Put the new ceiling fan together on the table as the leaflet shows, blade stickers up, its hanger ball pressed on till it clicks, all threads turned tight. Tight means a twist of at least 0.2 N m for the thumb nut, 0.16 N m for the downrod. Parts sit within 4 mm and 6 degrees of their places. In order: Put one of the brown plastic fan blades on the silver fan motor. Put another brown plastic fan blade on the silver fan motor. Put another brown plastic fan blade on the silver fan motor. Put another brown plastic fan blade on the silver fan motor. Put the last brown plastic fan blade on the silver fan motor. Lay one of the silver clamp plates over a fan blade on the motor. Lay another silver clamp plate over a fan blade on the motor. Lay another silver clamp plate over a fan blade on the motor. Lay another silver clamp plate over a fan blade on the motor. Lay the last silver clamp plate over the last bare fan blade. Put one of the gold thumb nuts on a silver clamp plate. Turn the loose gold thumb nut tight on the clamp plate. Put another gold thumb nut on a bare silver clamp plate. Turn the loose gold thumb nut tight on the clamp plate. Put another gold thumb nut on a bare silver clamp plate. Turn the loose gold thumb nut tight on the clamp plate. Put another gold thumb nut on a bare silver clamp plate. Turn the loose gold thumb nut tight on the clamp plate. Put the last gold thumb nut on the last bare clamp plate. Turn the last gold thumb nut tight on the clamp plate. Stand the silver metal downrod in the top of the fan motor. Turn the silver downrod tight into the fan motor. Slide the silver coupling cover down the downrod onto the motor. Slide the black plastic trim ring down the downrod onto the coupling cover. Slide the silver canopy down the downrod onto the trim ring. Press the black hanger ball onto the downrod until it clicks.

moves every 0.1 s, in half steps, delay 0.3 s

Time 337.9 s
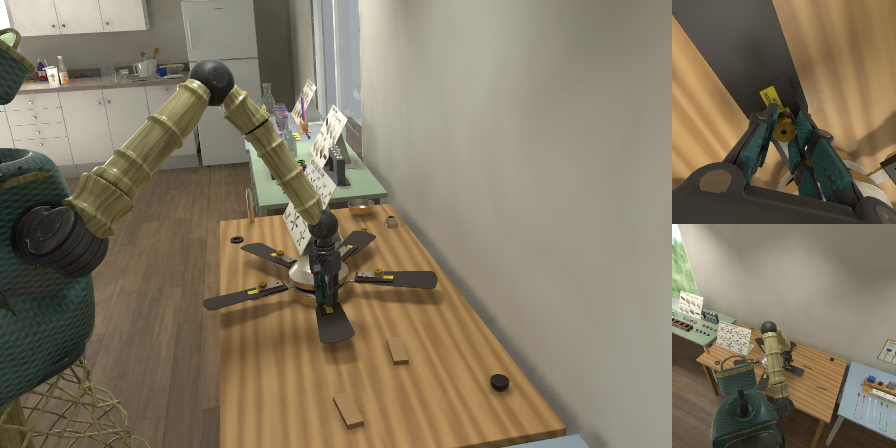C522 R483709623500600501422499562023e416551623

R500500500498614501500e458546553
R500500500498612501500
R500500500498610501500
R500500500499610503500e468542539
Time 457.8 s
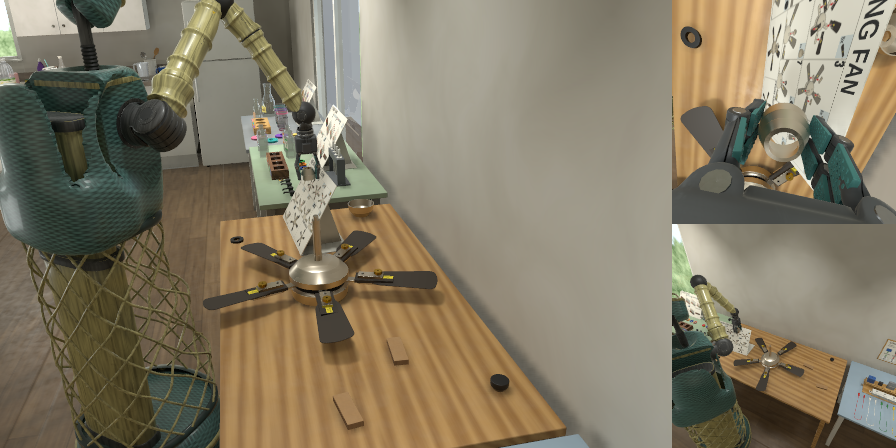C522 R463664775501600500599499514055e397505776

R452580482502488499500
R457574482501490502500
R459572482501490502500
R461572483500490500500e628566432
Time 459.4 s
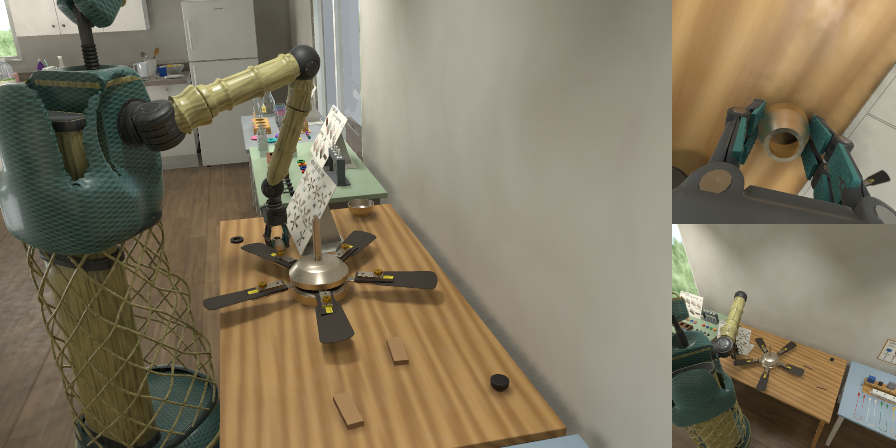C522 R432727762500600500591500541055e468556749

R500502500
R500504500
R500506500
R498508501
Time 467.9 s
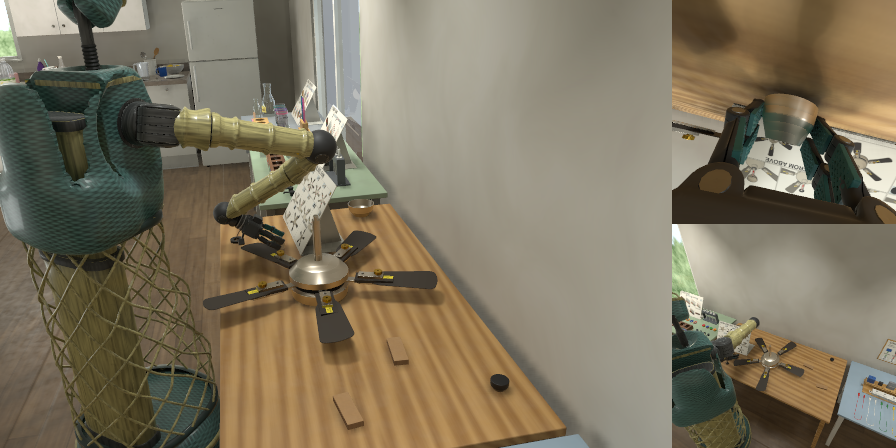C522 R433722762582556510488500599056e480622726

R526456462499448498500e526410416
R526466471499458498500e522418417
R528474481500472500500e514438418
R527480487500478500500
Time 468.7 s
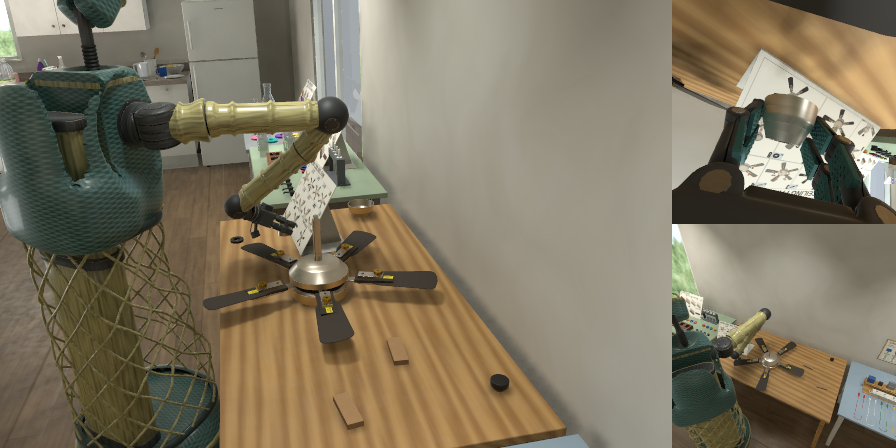C522 R442703750564556553436499577056e490589696

R517480482500476500500e491420499
R509474468500470500500e486402534
R502470460499468498500e484404536
R501470458499468498500e482414529
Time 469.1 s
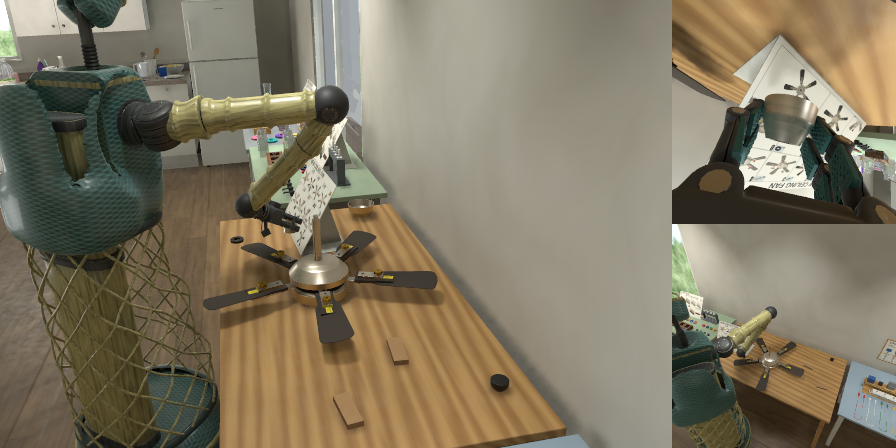C522 R448699748554556563425499566056e490577680

R501470456499466498500e480422523
R491462451499454498500e473416536
R475452441499442498500e467410554
R473446435500434500500e462414566
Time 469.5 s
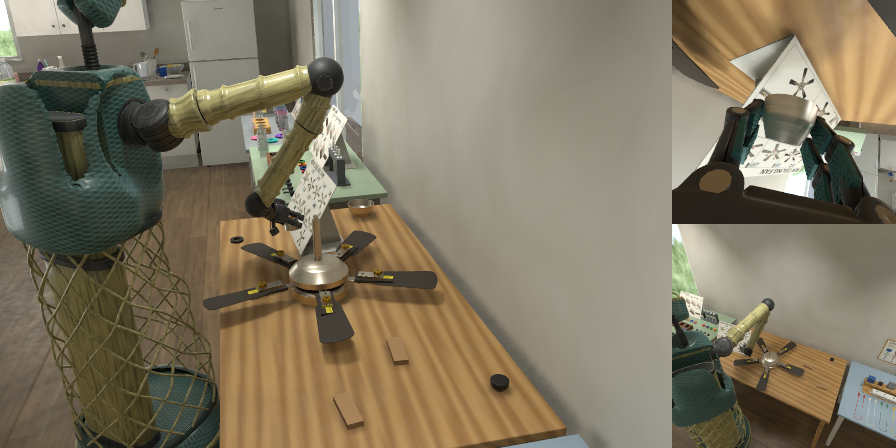C522 R449693739538555574411499546056e486557686

R490444436500432500500
R508446439500432500500
R517444436500426500500
R521440428499420503500
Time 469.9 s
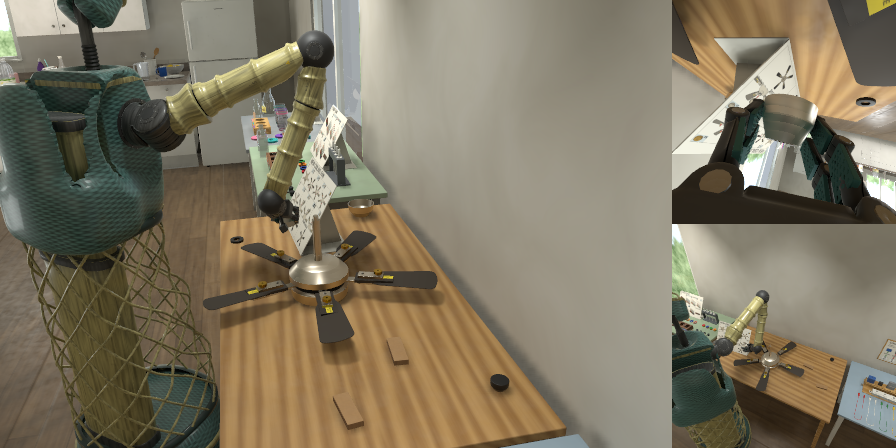C522 R446684727506555583400500507056e479538696

R522442424499416503500
R523448421501412502500e475496575
R524452417501410502500e477502568
R526452416501408502500e475504569
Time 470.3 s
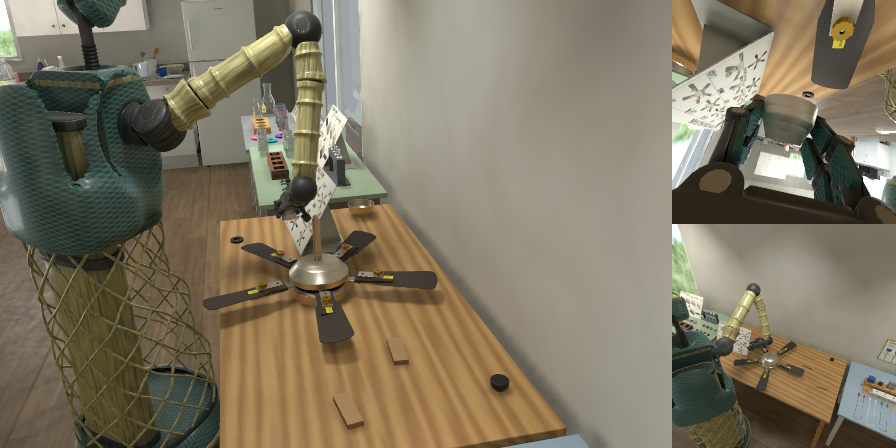C522 R449671711463556574411501455056e470526713

R527452418501410502500e472504572
R527452420499412503500e467512588
R526458423498414501500e459534616
R525470425498416501500e451568645
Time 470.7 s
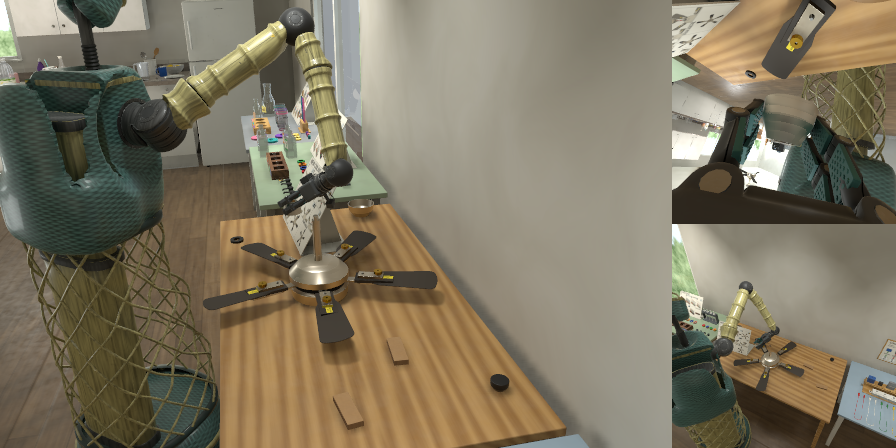C522 R455660693426557536456501410056e465525728

R524484430499420503500e448596655
R523502440499430503500e452606635
R517514453499444503500e462594600
R509520468499462503500e474570565
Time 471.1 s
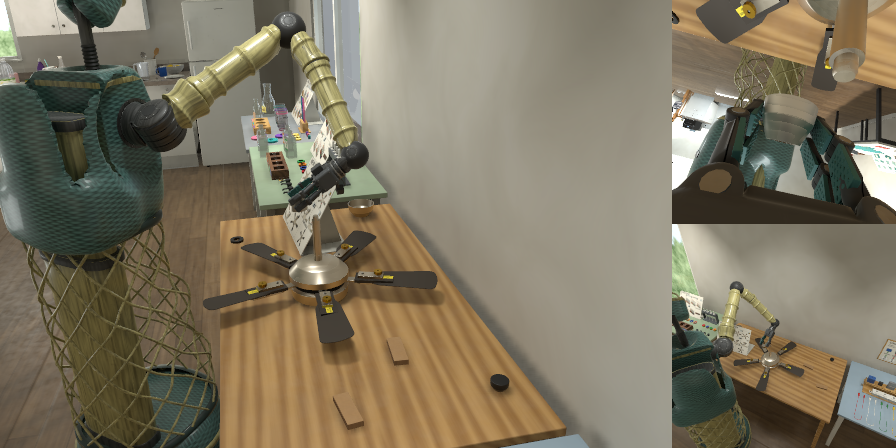C522 R461651675419557486517500402056e457531750

R503516482500478500500e483542539
R498510494500490500500
R498504501
hold
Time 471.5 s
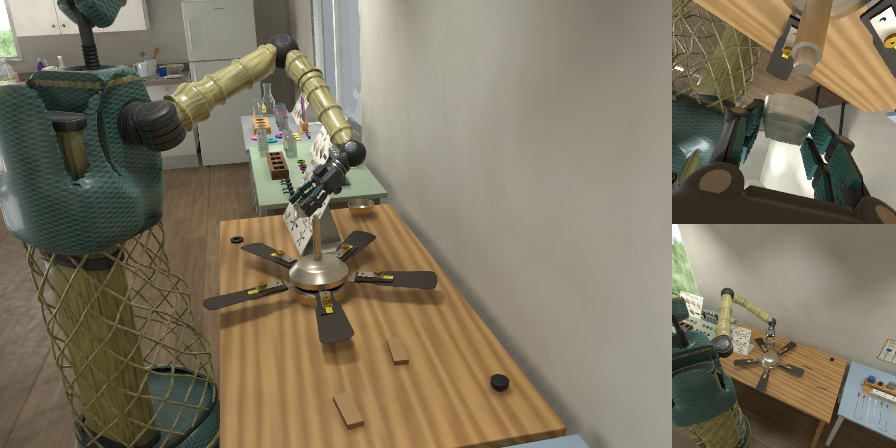C522 R466652664431556454555500417056e449549770

hold
hold
R504498507e496510508
R513498515e491526519
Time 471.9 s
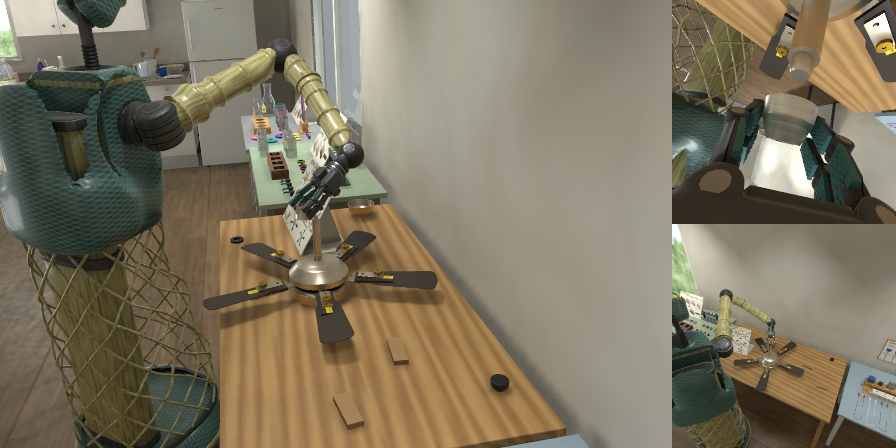C522 R466653663433556451559500419056e448552773

R525498526e484548535
R534500535e480570542
R531508530e482574537
R521518519e489570526
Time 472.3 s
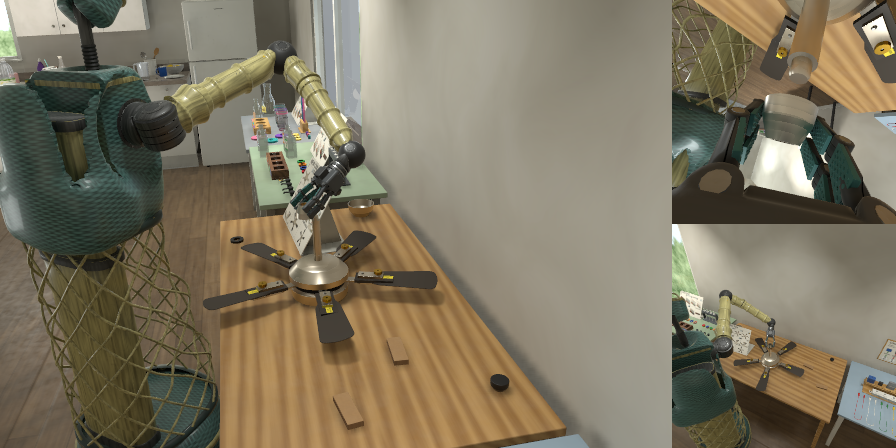C522 R467653665433556451559500419056e447555775

R509522508e495558516
R501520502e492542515
R498510501e496522508
R498502501
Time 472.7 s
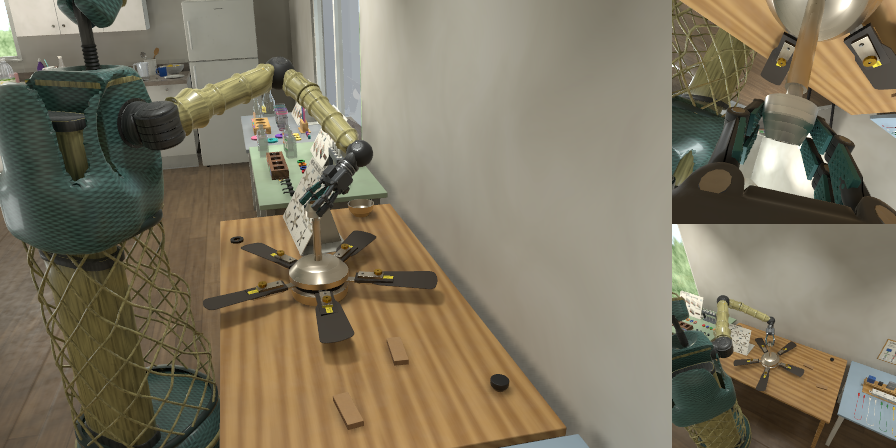C522 R474655671433556451559500419056e444570782

hold
hold
R498502501
R498504501499500498500
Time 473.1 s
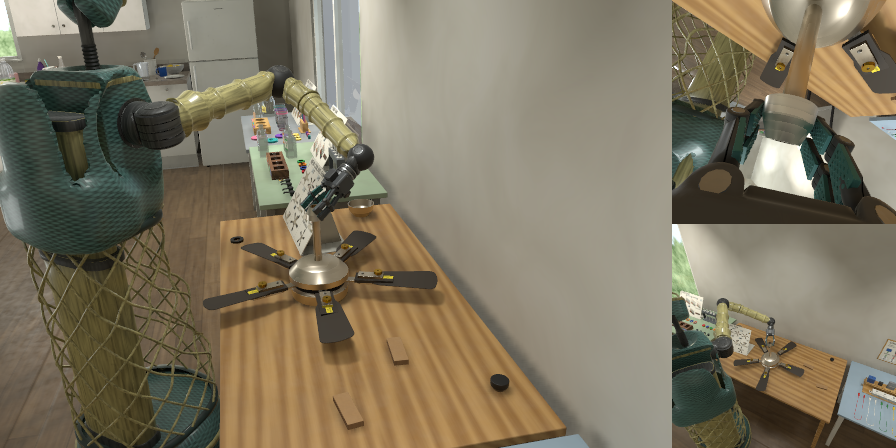C522 R474657671433556451559500419056e443575784

R500506500
R500508500
R498510501
R498508501
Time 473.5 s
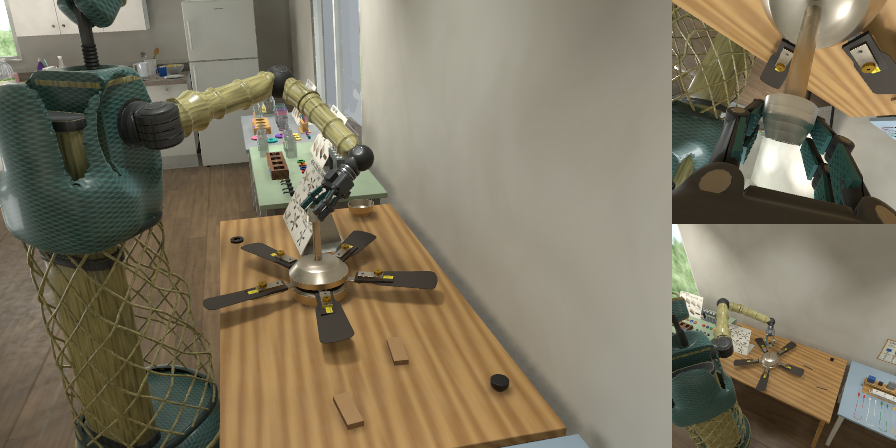C522 R474658671433556451559500419056e443576784

R498506501
hold
hold
hold
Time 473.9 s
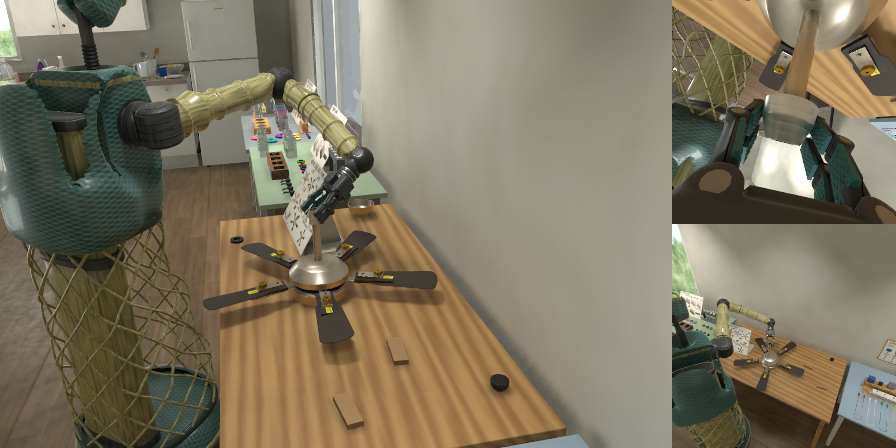C522 R474660671433556451559499419056e443577784

R500498500
hold
R500496500
hold
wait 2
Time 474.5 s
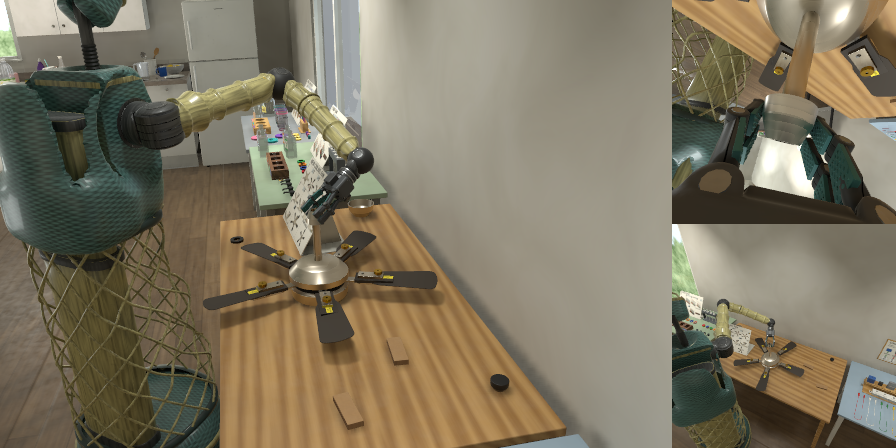C522 R474661671433557451559499419056e444578784

R497512499
R499528498
R500550500e512528492
R501566502e512534492
R498576501e512546492
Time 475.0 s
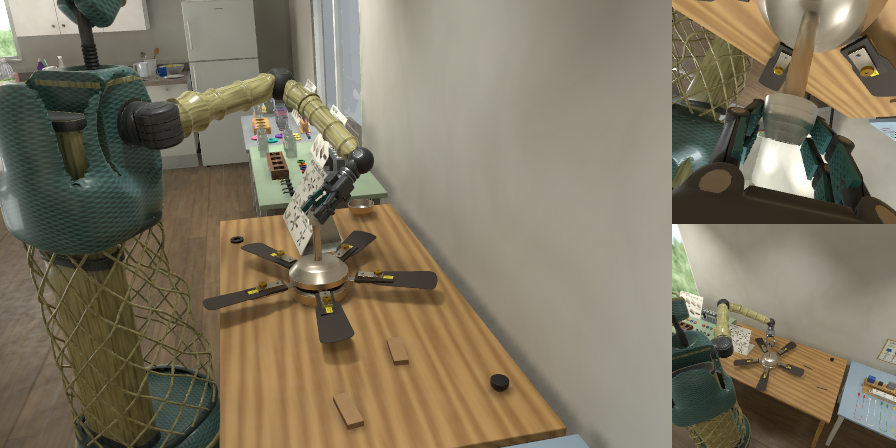C522 R474661671434557451559499419056e444578784

R497576499e512548492
R499574498e512544490
R500572500e510542491
R498556501e508536491
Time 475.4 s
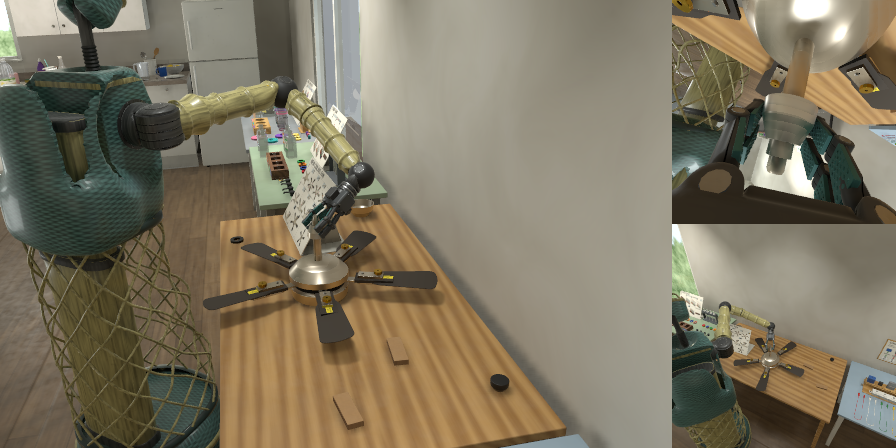C522 R474675671433556451559499419056e446586782

R500536500e508520491
R497518499
hold
hold
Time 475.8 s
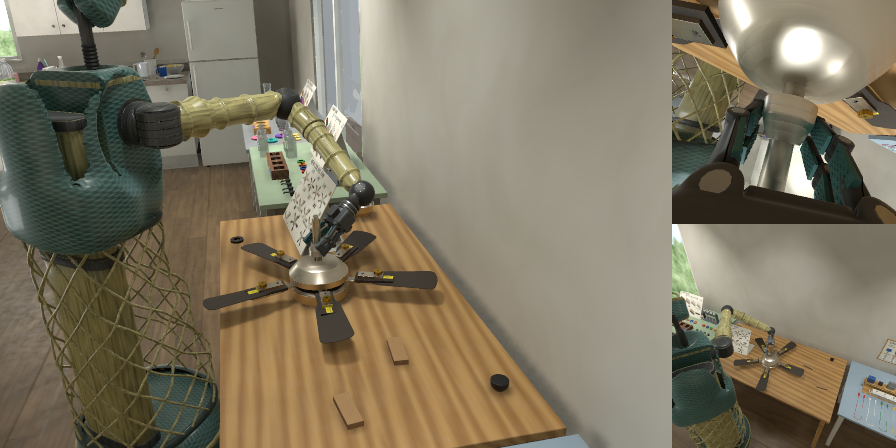C522 R475689671433556451559499419056e448596780

hold
R500502500
R500506500
R500508500
R499510498
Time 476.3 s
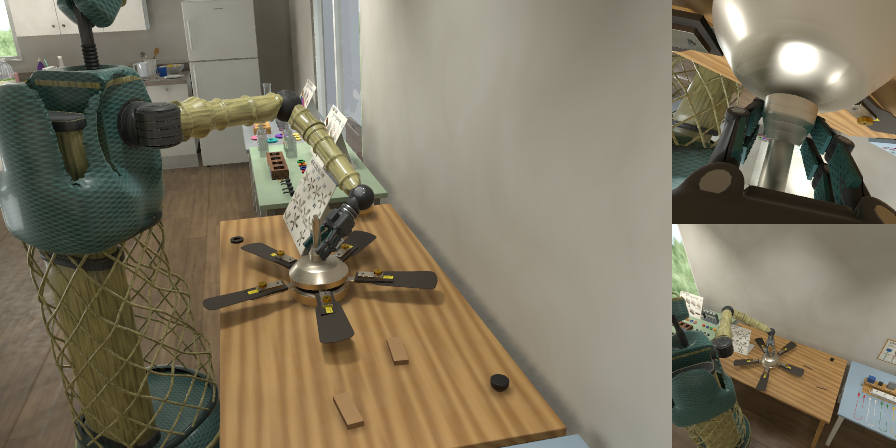C522 R474692671433556451559499419056e449597780

R497510499
R499510498
R500496500
hold
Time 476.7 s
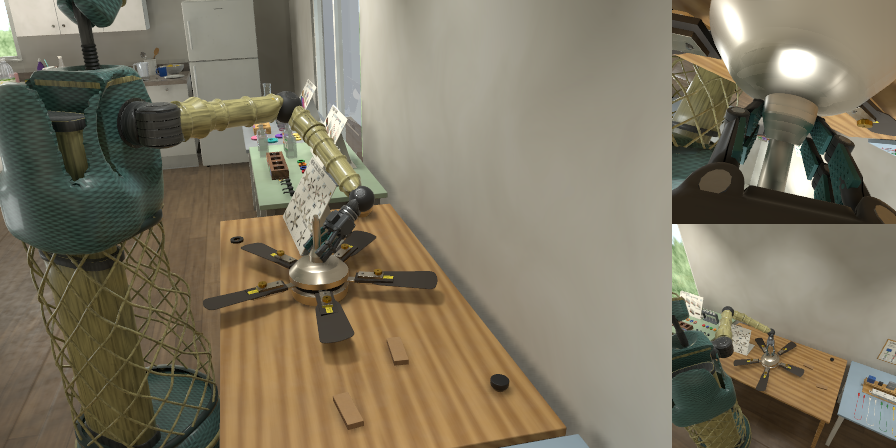C522 R475694671433556451559499419056e449598780

hold
hold
hold
hold
